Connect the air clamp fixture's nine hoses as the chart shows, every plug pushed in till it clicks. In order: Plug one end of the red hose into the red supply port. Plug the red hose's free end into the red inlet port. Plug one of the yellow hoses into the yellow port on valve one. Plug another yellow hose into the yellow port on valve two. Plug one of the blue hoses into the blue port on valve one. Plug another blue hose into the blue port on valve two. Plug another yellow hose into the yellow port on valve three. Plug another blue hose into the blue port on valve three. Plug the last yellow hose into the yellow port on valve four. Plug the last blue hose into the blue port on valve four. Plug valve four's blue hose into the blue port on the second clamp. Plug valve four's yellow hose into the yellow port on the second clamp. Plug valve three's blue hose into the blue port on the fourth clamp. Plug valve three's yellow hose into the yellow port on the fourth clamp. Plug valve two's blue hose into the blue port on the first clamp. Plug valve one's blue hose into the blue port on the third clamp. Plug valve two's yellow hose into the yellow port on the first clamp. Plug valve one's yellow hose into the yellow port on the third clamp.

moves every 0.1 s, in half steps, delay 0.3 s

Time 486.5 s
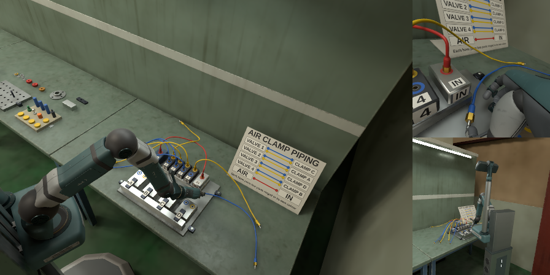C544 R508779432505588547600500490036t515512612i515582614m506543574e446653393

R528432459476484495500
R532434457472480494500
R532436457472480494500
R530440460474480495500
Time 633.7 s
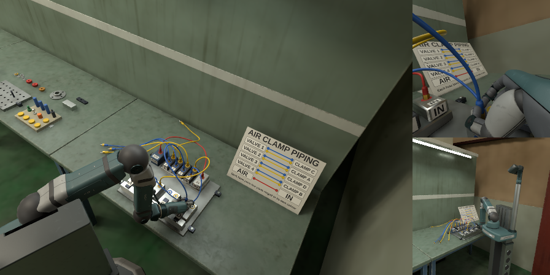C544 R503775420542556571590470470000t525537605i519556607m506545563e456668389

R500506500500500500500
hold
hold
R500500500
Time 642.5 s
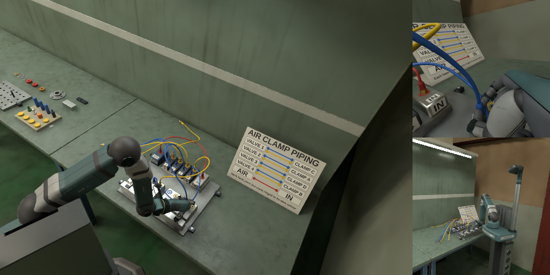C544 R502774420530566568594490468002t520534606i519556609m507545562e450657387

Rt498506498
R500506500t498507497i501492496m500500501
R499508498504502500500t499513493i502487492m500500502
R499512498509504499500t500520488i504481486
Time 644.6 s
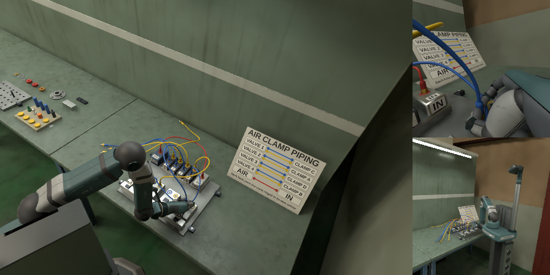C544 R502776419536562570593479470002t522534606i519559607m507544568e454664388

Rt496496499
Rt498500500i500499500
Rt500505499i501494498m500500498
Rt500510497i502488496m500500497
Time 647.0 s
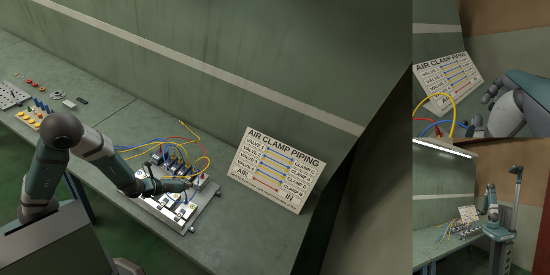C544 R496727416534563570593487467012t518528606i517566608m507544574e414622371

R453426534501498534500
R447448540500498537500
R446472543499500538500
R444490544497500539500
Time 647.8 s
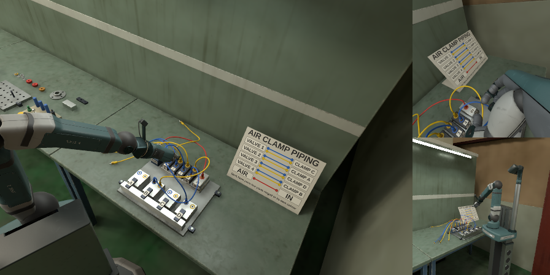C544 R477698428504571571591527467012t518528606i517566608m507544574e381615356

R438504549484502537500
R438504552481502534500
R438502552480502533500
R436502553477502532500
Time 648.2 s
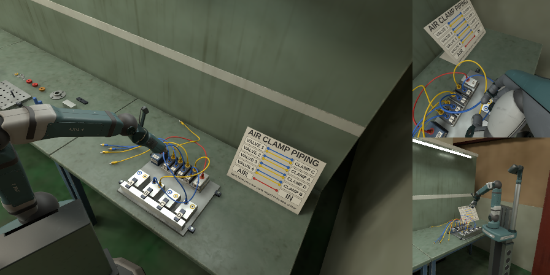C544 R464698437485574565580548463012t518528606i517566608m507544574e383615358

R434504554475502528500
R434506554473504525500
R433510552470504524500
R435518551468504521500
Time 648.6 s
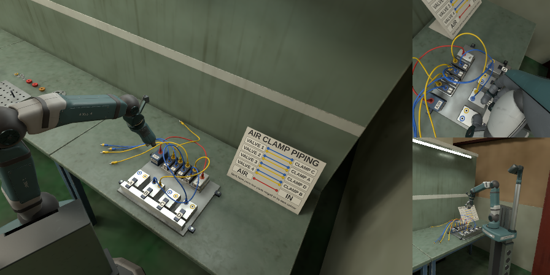C544 R450698446468577555565560453012t518528606i517566608m507544574e390616365

R438534552466504517500
R441550550465502515500t500498500i500502500
R444566546466502513500
R447580544466502508500
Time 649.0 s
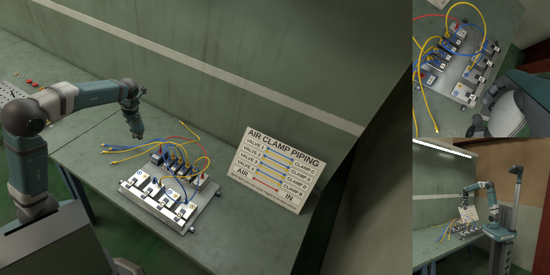C544 R435699457456581539553559438012t518528606i517566608m507544574e396618378

R451588540469502506500
R456592537471502503500
R459592533473502502500
R459594533472502500500
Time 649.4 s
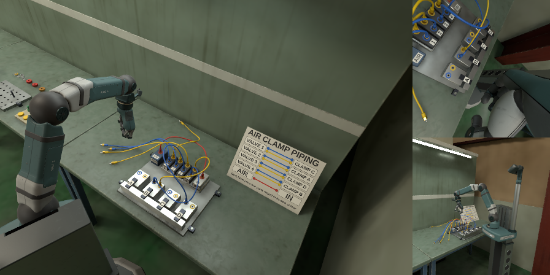C544 R421712466449584518546544423015t518526606i517568608m507544574e400627398

R457596534471502498500
R457594534473500497500
R461596532476500495500
R467600526479500496500
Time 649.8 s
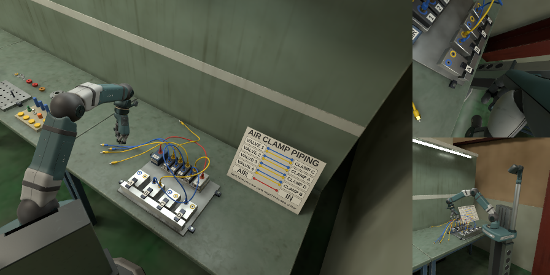C544 R411733474448585500545527415015t518526606i517568608m507544574e400643418

R473602520484500496500
R479604516486500496500
R488600511492500498500
R495592507496502498500
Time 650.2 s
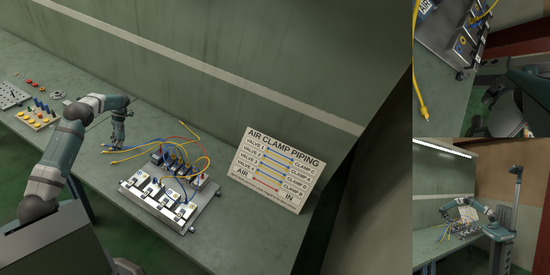C544 R402754480451585483545508411015t518526606i517568608m507544574e397666434

R499572503
R502552499
R502528499
hold
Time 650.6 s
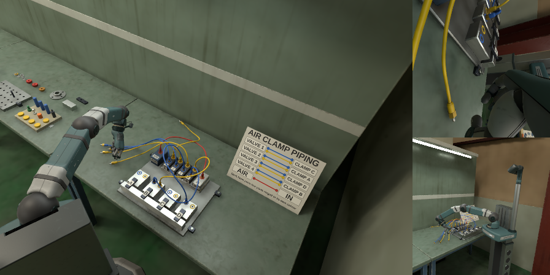C544 R398776483453585476545500411015t518526606i517568608m507544574e396688441

hold
hold
hold
hold
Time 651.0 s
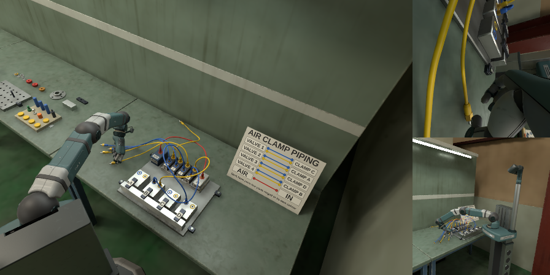C544 R399783483453585476545500410015t518526606i517568608m507544574e396694442

R499518498
R498534497500498500500
R498536497
R499528498
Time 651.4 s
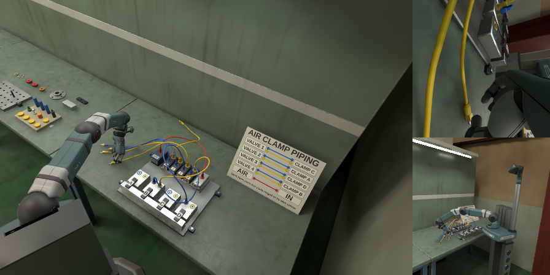C544 R399783483453585477545500410015t518526606i517568608m507544574e396694442

R499516498500500500500
hold
hold
hold
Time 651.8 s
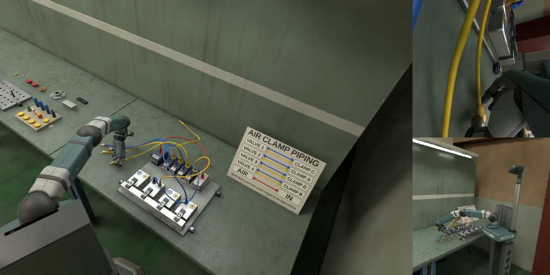C544 R398790482453585476545500411015t518526606i517568608m507544574e396699442

Rt500505500i501495500
hold
Ri500495500
Ri500495500
Rt500501500i500495500
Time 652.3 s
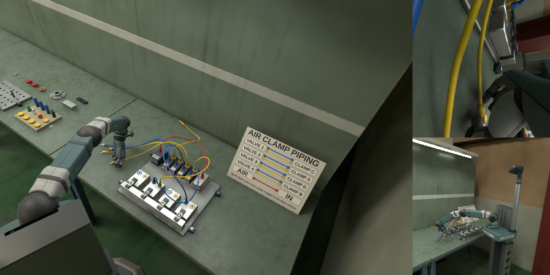C544 R398790482453585476545500411012t518528606i518566608m507544574e396700442

Rt500502500i501495500
Rt500503500i501495500
Rt500504500i501495500
Rt500500499i500499499
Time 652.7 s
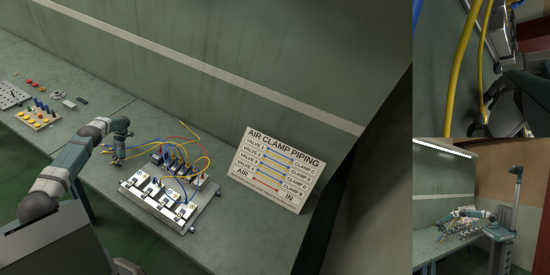C544 R398790482453585476545500411006t518531607i518560608m507544574e396700442

Rt500502498i500497498m500500498
Rt501505497i501495496m500500497
Rt501506497i501494497m500500497
Rt501507497i502493497m500500497
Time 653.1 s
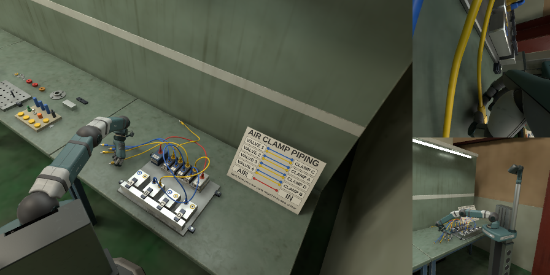C544 R398790482453585476545500411003t518532607i519557608m507544574e396700442

Ri501493497m500500497
Rm500500497
Rm500500497
hold
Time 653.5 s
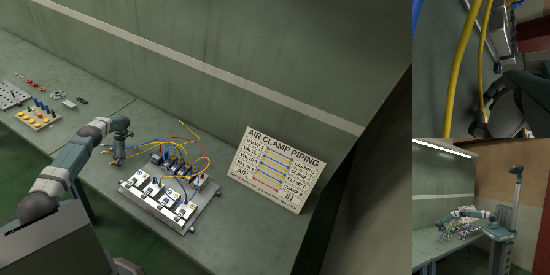C544 R398790482453585476545500411001t518534606i519556607m507544570e396700442

Rt500505497i501494497m500500498
Rt500502499i500497499m499500500
Rt500499500i500501500m500500501
Rt500497501i500503500
Rt500495501i500504499
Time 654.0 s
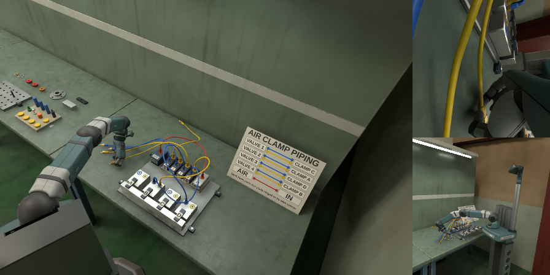C544 R398790482453585476545500411001t518534606i519556608m507544567e396700442

Rt500491501i499509499m500500502
Rt500494501i499508500m500500505
Rt499498499i499505500
Rt499502499m500500504
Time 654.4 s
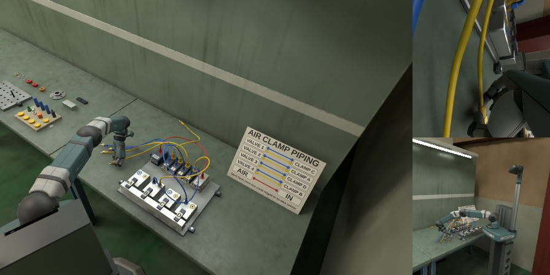C544 R398790482453585476545500411005t518531607i518559608m507544568e396700442

hold
hold
R498498501
R497494499
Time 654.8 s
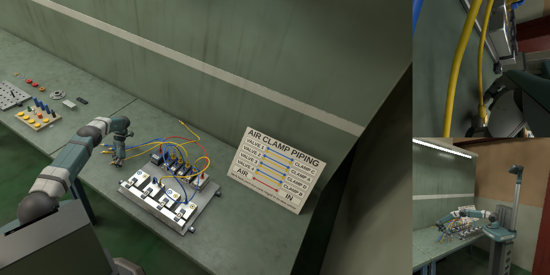C544 R398790482453585476545500411013t517527607i517567607m507544573e396700442

hold
hold
hold
Rt501505500i501496500
hold
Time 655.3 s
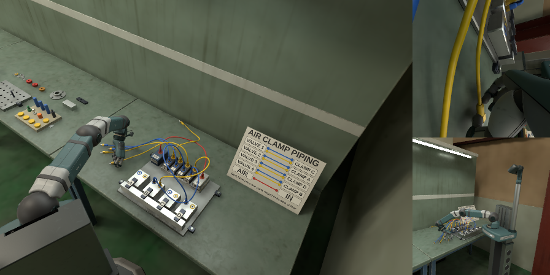C544 R398790482453585476545500411013t517527606i517567607m507544574e395699442

Ri500496501
Rt500502500i500496501
Ri500495500
Rt500501500i501495500
Rt500502500i501494500
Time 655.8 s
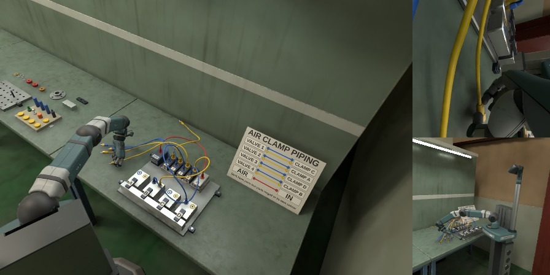C544 R398790482453585476545500411007t518531607i518563607m507544574e396699442

Rt500501500i500499500
Rt500502498i500498498
Rt501505497i501496497m500500497
Rt501506496i501494496
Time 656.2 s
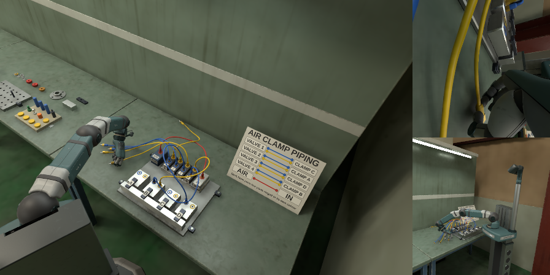C544 R398790482453585476545500411003t518533607i518559608m507544574e396699442

Rm500500497
Rt500507497i501493497m500500497
Rm500500497
Rm500500497
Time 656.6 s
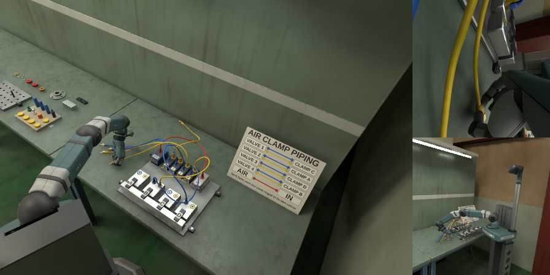C544 R398790482453585476545500411002t518534606i519558607m507544571e396699442

Rm500500497
R500490500t501512494i502489494m500500497
R500466500t503519489i504483489
R502442499503498501500t503521487i504481487m500501498
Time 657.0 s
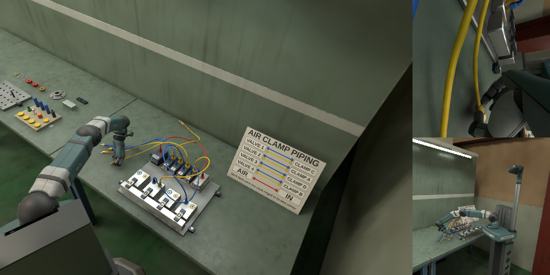C544 R398790482453585476545500411002t517534606i518557608m507544568e396699442

R506424499508498502500t503522486i505480486m500501498
R512422500516496504500
R518434499526494506500
R523448496534492506500t503523485m500500499
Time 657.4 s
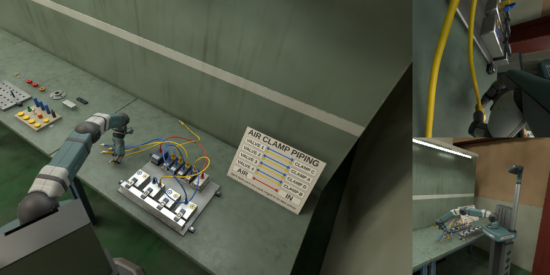C544 R398783482453585477545501411002t518534607i518557608m507544565e396692441

R523456496535490505500
R521460497534490503500
R522460499533490502500
R522460499535490501500
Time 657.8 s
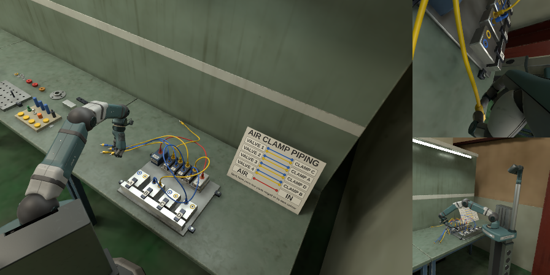C544 R402769482450586491549519415002t518534607i518557608m507545563e398668435

R522460499536488498500
R522458499535488496500
R522460499534488494500
R522460499534488494500
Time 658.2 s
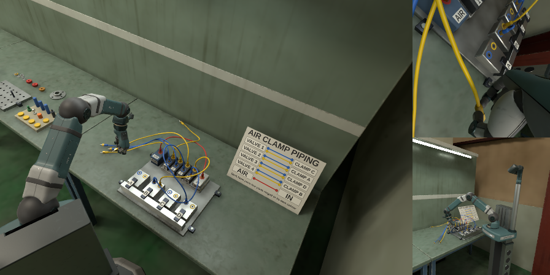C544 R407760482448585510554541427002t518534607i518557608m507545563e399651425

R521460497533486493500
R522460499532486491500
R522462499532488488500
R524462498532488488500
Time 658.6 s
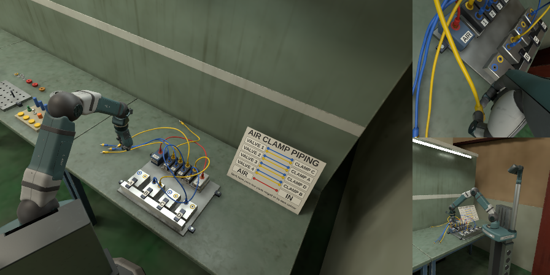C544 R413751482449582527562557446002t518534607i518557608m507545563e399638413

R524460498531486487500
R524460498530486485500
R524462498529488483500
R524462498529488483500
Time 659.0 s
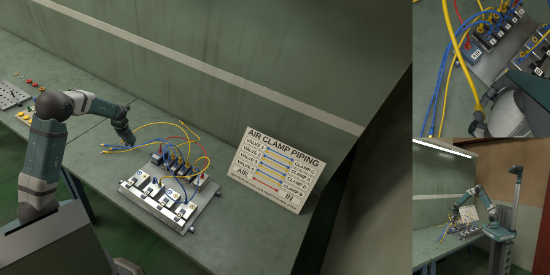C544 R418742483452577542571562467002t518534607i518557608m507545563e398629402

R523462500528488481500
R523462500529488479500
R524464498529490479500
R524464498526492478500
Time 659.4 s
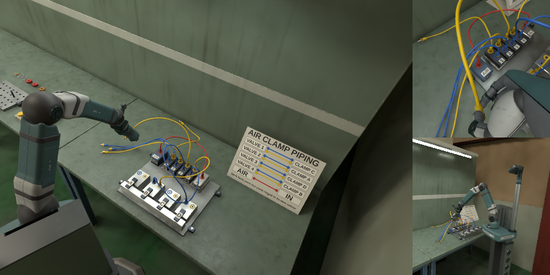C544 R423734483456572554581557489002t518534607i518557608m507545563e397623392

R522462499525490476500
R522464499524492474500
R522464499524492474500
R523462500526494473500
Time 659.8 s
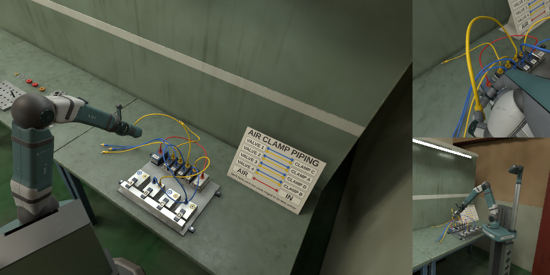C544 R427726483462567564589546505002t518534607i518557608m507545563e395620385

R523464500525494472500
R521466500522494474500
R518468499520496475500
R516474500518498478500
